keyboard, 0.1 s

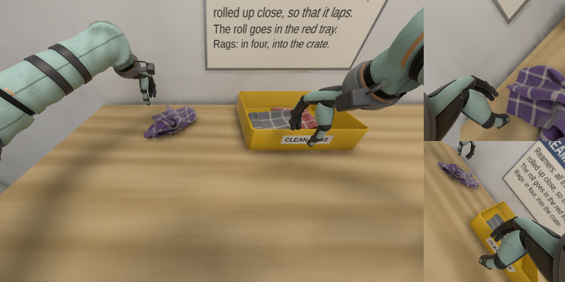R 189 192 254, 0 100 2, -17 -2 99, 40, tips 13 13 104, 18 65 105, 4 66 106. L -208 224 493, 0 100 5, 0 5 -100, 40, tips 13 -13 104, 18 -65 105, 3 -66 105. Base. Head 0 18. Camera 320, 0 64 76, 100 0 0

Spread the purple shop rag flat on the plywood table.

R> x1 L> a2 f6 w2 x1
